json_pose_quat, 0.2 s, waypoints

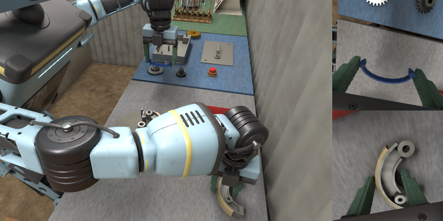R 689 -181 18, 0 -1 -100, 100 -8 0, 43. L 436 215 131, 0 0 -100, 100 -1 0, 86. Base. Camera 607 -519 548, -15 74 -66, 98 21 1
{"right": {"position": [0.689, -0.181, 0.018], "rotation": [0.003, 0.734, 0.680, -0.002], "gripper": 0.043}, "left": {"position": [0.436, 0.215, 0.131], "rotation": [0.001, -0.709, -0.705, 0.000], "gripper": 0.086}, "base": [0.000, 0.000, 0.000]}

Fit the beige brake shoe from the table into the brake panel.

{"right": {"position": [0.689, -0.180, 0.018]}, "left": {"gripper": 0.080}}
